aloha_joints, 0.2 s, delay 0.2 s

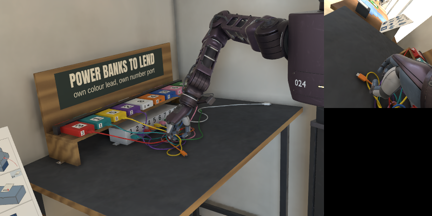R joints 64 110 -107 134 22 -30 67, 283 -374 889, 0 0 -100, 100 -5 0, 11, tips 15 23 91, 14 56 92, 5 36 62, -8 33 55, -18 33 50. Torso joints 691. Base. Camera 852 535 1322, -47 -83 -29, -85 51 -9
[1.115, 1.916, -1.867, 2.333, 0.384, -0.516, 1.166, 0.14, 0.015, 0.023, 0.091, 0.014, 0.056, 0.092, 0.005, 0.036, 0.062, -0.008, 0.033, 0.055, -0.018, 0.033, 0.050, 0.691, 0.000, 0.000, 0.000]

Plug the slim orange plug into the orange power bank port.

[1.125, 1.902, -1.891, 2.332, 0.355, -0.512, 1.179, 0.14, 0.015, 0.022, 0.090, 0.014, 0.057, 0.092, 0.005, 0.037, 0.062, -0.008, 0.033, 0.055, -0.018, 0.033, 0.050, 0.691, 0.000, 0.000, 0.000]
